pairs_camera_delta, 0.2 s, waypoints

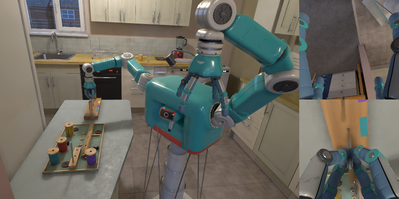R -432 -18 1403, -3 92 40, 72 29 -63, 2, tips 0 -7 123, 8 0 123, 0 8 123, -7 0 123. L 134 6 507, -5 92 40, -64 -33 69, 126, tips 0 73 123, 73 0 123, 0 -73 123, -73 0 123. Base. Camera 703, 5 -92 -39

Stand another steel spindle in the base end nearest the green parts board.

R: position x=-1 y=+2 z=+1 rotation rx=+0.0 ry=-0.1 rz=+0.0 grip=-2 thumb thumb_x=+0 thumb_y=+12 thumb_z=-8 index index_x=-18 index_y=-1 index_z=-12 middle middle_x=+1 middle_y=-18 middle_z=-11 ring ring_x=+16 ring_y=-1 ring_z=-10 | L: position x=+0 y=+0 z=+0 | base forward=+0 left=+0 turn_left=+0.0
